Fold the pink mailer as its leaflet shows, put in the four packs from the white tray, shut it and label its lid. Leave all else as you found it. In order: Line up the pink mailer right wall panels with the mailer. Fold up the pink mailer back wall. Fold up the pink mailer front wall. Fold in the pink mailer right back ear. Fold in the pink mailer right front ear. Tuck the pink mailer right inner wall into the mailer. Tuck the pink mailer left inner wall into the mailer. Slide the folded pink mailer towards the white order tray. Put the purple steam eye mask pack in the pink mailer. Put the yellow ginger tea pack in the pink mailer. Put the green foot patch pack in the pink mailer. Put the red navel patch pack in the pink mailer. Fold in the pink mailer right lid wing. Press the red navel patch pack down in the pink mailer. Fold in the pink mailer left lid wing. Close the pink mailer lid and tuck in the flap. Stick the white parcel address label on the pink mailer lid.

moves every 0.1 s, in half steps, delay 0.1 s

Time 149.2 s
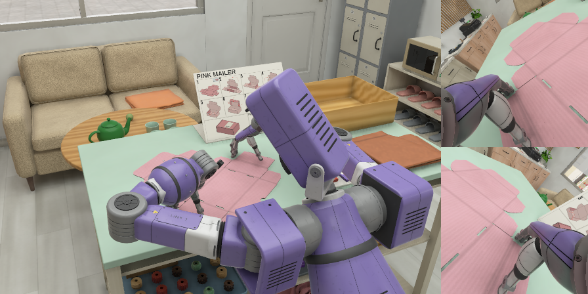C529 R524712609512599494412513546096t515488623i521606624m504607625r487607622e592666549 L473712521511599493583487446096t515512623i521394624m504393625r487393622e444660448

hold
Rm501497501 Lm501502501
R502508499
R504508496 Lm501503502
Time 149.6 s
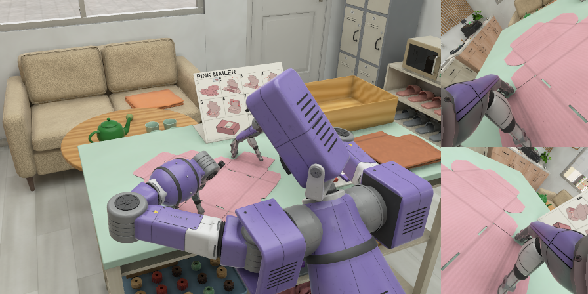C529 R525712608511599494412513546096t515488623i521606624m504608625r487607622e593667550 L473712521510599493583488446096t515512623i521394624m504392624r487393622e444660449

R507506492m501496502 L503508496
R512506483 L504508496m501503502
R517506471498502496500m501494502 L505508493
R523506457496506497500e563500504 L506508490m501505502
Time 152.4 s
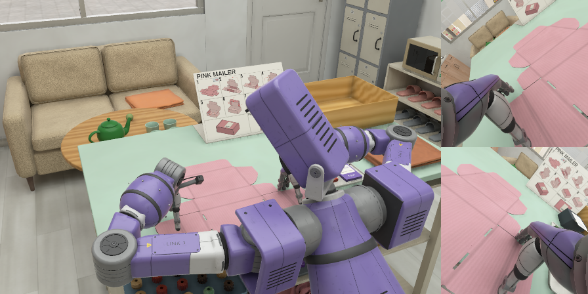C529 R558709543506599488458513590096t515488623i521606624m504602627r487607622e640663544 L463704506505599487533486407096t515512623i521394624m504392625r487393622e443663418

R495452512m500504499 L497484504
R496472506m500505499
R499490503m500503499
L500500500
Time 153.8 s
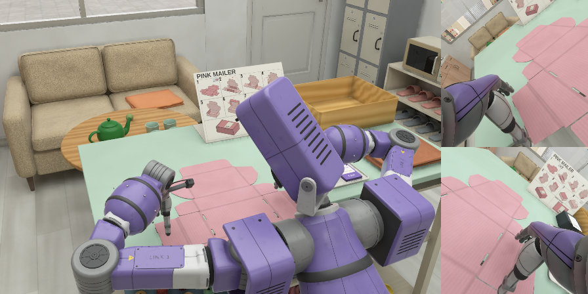C529 R552701530506599487461514591096t515488623i521606624m504606626r487607622e634659527 L457701494504599487530486406096t515512623i521394624m504394625r487393622e435662408

B482523493
B487516495
B494508497
hold
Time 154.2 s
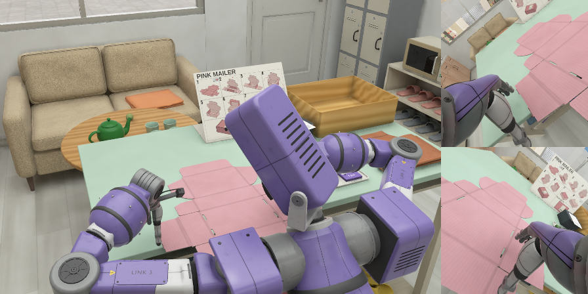C529 R548701519506599487463514592096t515488623i521606624m504606626r487607622e630659514 L452701485504599487528486405096t515512623i521394624m504394625r487393622e428662399

hold
hold
hold
hold
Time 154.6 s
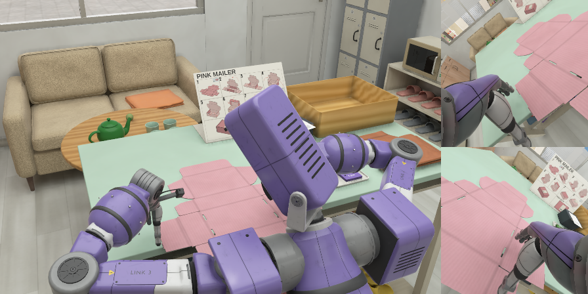C529 R549701519505599487463514592096t515488623i521606624m504606626r487607622e630659513 L452701486504599487527486405096t515512623i521394624m504394625r487393622e428662399

hold
Lt507504499i501496498m500495499r500496499
Lt514514494i502494497m500486496r498486495
Lt514519491m500486496r497486494
Lt513515491i502494498m500486495r497487493
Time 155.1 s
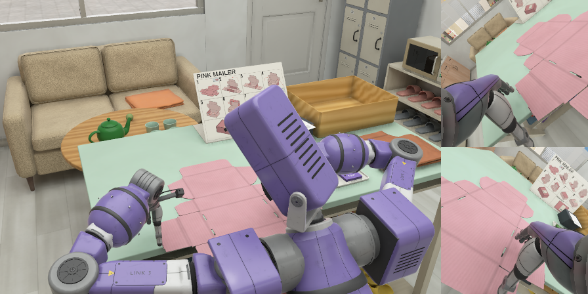C529 R548701519505599487463514592096t515488623i521606624m504606626r487607622e630659513 L452701485504599487527486405096t522517622i522393624m504388624r487388620e428662399

Lt513508493i501494497m500486493r498487492
Lt512506494i501494497m500486493r499487492
Lt510502497i501494497m500489494r499488491
Lt509501497i501491495m500493496r499489490
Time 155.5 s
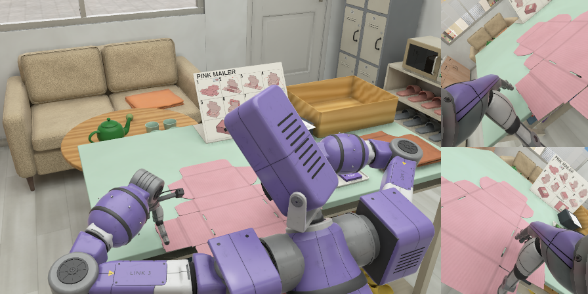C529 R548701519505599487463514592096t515488623i521606624m504606626r487607622e630659513 L452701485504599487527486405096t539532612i523387621m504369616r484369610e428662399

Lt511501496i501492495m500494497r499492492
Lt512501495i501492495
Lt512500495i501491493m500496498
Lt513499494i501490493m500496498
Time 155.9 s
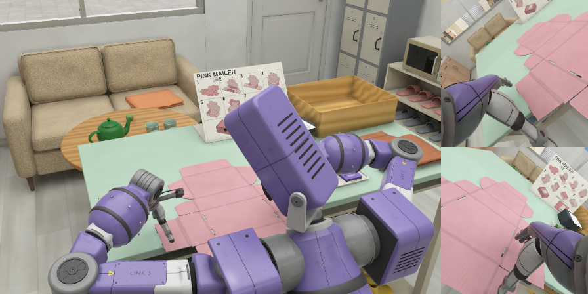C529 R548701519505599487463514592096t515488623i521606624m504606626r487607622e630659513 L452701485504599487527486405096t553532608i525377615m504360611r483358600e428662399

Rt514493497i501508496m500510498r499509497 Lt513499494i501491493m500496498
Rt514484493i502506498m500514496r498514495 Lt511498495i501491492m500496498
Rt512481490i502506497m500514495r497514494 Lt510499494i500493493m500496497
Rt510487491i502506497m500514494r498513493 Lt512499492i500493493m500496497
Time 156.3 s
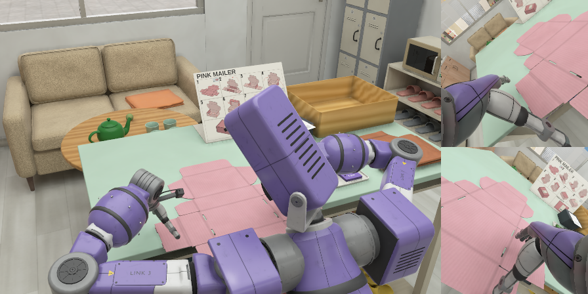C529 R548701519505599487463514592096t526481620i522610623m504615624r487615619e630659513 L452701485504599487527486405096t569529602i526365606m504354609r483358600e428662399

Rt512494494i501506497m500514494r498513492 Lt511498493m500496497
Ri501509495m500514493r499512491 Lt510498493
Ri501508495m500511494r499512491 Lt510499490
Rt505500499i501508495m500508495r499510491 Lt511499489
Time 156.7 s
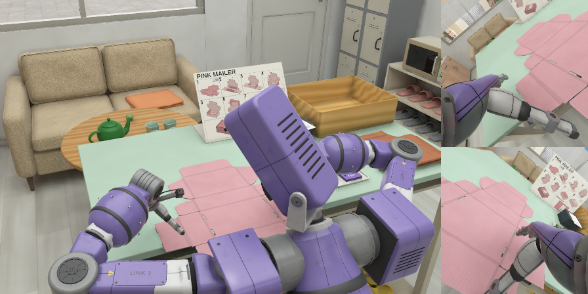C529 R548701519505599487463514592096t539468611i524618619m504633616r484632609e630659513 L452701485504599487528486405096t583525594i526359600m504349605r483358600e428662399

Rt506500499i501509494m500506497r499507493 Lt510498490
Rt506500499i501509493m501505497 Lt507498492
Rt508500498i501508494m501504498 Lt508498490
Rt512500496i501508493m500504497 Lt508498490
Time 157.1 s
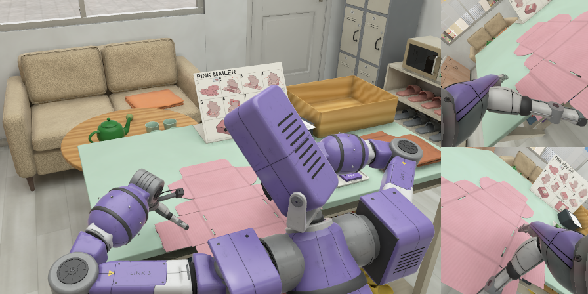C529 R548701519505599487463514592096t546468610i525629611m504642611r483642600e630659513 L452701485504599487527486405096t596521582i526359600m504349605r483358600e428662399

Rt514500494i501508493m500504497 Lt507497492
R500500500500498500500t515500492m500504497 Lt508497488
R499504494501490502500t514500492i501505495m500503498 L495504507502508499500t507498485
R498510487502478504500t510501495i500504496m500503498 L490510516504516500500t506499486
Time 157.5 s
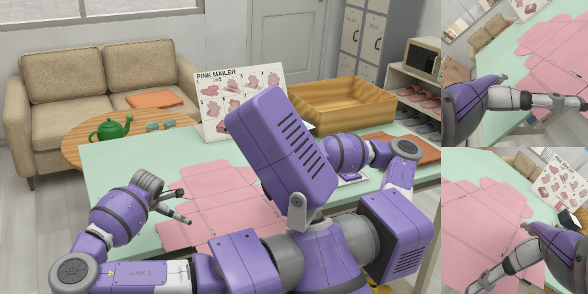C529 R548701519506599487463514592096t562469605i526639602m504648607r483642599e630659513 L452701485504599487528486405096t607514573i526359600m504349605r483358600e428662399

R496518479504458507500t508501496i500503496 L481518530508530498500t505499488
R495524473505444511500t510502494i500502497m500501499 L475526539512542496500
R495528469506436513500t512502491i500503496 L470530547515548495500t504497492
R494530470506434513500t512502491 L467532550516552496500t504496488
